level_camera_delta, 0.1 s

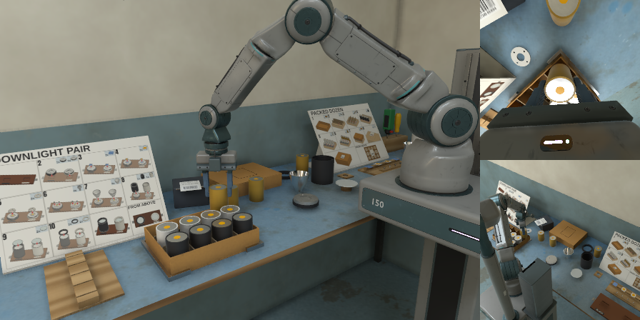R -73 355 922, 0 100 0, 100 0 -8, 54. Base. Camera 469, -1 27 96, 100 3 0

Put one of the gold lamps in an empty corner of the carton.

R500525500500500500490
